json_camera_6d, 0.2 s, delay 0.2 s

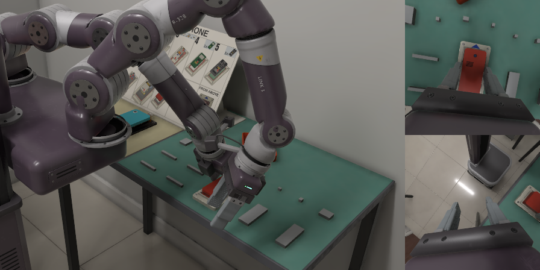R 30 158 954, -48 78 40, -9 -50 86, 60. L 56 115 1186, 26 64 73, 74 36 -57, 53. Base. Camera 715, 4 -87 -49
{"right": {"position": [0.030, 0.158, 0.954], "rotation": [-0.871, -0.383, -0.306, -0.085, -0.497, 0.864], "gripper": 0.060}, "left": {"position": [0.056, 0.115, 1.186], "rotation": [0.627, -0.683, 0.375, 0.736, 0.359, -0.575], "gripper": 0.053}, "base": [0.000, 0.000, 0.000]}

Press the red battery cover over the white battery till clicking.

{"right": {"position": [0.030, 0.158, 0.954], "rotation": [-0.871, -0.383, -0.307, -0.085, -0.497, 0.864], "gripper": 0.060}, "left": {"position": [0.056, 0.091, 1.170], "rotation": [0.627, -0.683, 0.375, 0.736, 0.359, -0.574], "gripper": 0.053}, "base": [0.000, 0.000, 0.000]}
